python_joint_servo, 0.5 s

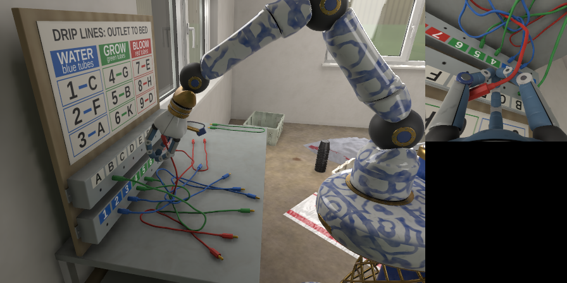R joints 23 32 9 94 -16 28 -71, 642 -181 182, 44 -17 -88, 39 92 1, 2, tips 0 -10 146, 8 4 146, -7 4 147. Torso joints 513. Base. Camera 608 530 529, -16 -90 -40, -98 18 0
arm.servo_j([0.398, 0.554, 0.157, 1.638, -0.277, 0.481, -1.240])
arm.gripper.move(0.002)
arm.move_thumb(0.000, -0.010, 0.146)
arm.move_index(0.008, 0.004, 0.146)
arm.move_middle(-0.007, 0.004, 0.147)
torso.move(0.513)
base.move(0.000, 0.000, 0.000)

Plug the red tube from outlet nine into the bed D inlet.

arm.servo_j([0.359, 0.462, 0.071, 1.751, -0.111, 0.536, -0.873])
arm.gripper.move(0.000)
arm.move_thumb(0.000, -0.002, 0.146)
arm.move_index(0.000, 0.000, 0.146)
arm.move_middle(-0.001, 0.001, 0.147)
